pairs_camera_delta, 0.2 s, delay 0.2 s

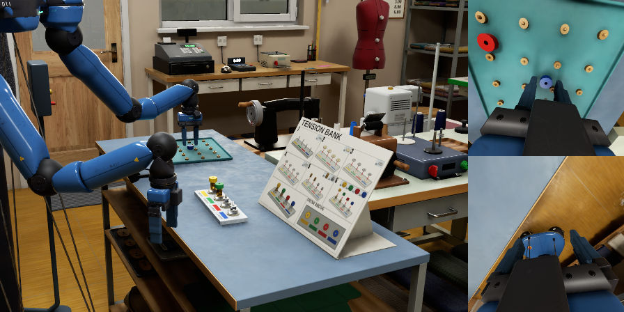R -180 192 1448, -1 96 29, -27 28 -92, 94. L -181 -57 2313, -1 96 29, 97 -6 22, 37. Base. Camera 652, 1 -96 -29

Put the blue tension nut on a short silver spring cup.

L: position x=+0 y=+10 z=+3 rotation rx=+0.1 ry=+0.0 rz=+0.0 grip=-17 | base forward=+0 left=+0 turn_left=+0.0
